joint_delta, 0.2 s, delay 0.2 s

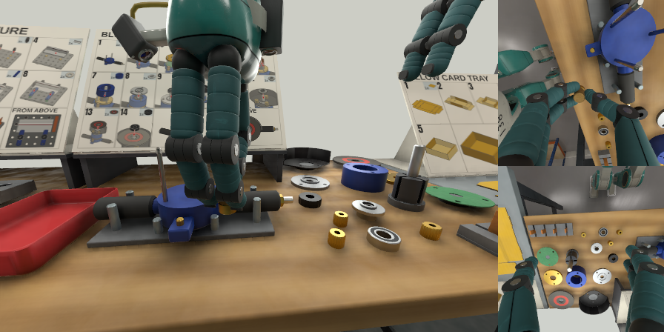R joints 16 133 27 124 131 -78 -42, 358 -266 196, -1 0 -100, 1 100 0, 126, tips 0 -75 146, 12 74 147, -12 74 147. L joints 126 42 -82 121 -76 80 86, 336 -7 88, -4 1 -100, 95 -32 -4, 5, tips 0 13 145, 12 -10 146, -12 -10 146. Torso joints 394. Base. Head -6 16. Camera 190 -10 147, 96 -10 -27, -11 -99 0

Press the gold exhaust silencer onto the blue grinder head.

R498501500501500501500500t500500500i500500500m500500500 L493567564486541583115495t500493497i500506498m500507498 B500500500
